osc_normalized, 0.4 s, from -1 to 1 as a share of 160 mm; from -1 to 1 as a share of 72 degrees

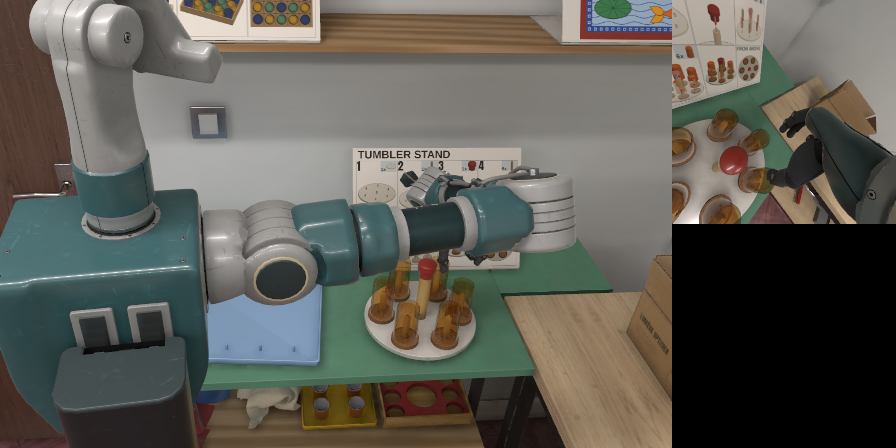R 402 -581 1094, -3 -1 -100, 28 -96 0, 61, tips 15 8 124, 24 85 125, 6 85 125, -10 40 66, -22 40 59. Base. Camera -535 -111 1867, 81 -18 -56, -19 -98 4

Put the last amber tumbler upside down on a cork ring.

[-0.197, -0.479, -0.084, 0.001, -0.004, -0.033, -0.28, 0.000, 0.000, 0.000, 0.000, 0.000, 0.000, 0.000, 0.000, 0.000, 0.000, 0.000, 0.000, 0.006, -0.007, 0.003, 0.000, 0.000, 0.000]
